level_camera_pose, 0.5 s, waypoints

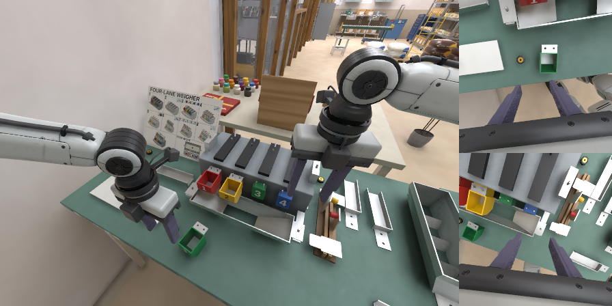R 180 335 250, -1 100 1, 98 1 -20, 63. L -169 439 210, -1 100 -1, 91 0 -41, 64. Base. Head 0 41. Camera 1366, 0 65 76, 100 0 0
R545584312499600501598501480063 L458610303499600499591500459064 B500500500 E500500

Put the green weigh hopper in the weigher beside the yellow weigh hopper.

R572573297500600500600500494063 L472625307500600500584500446064 E499500
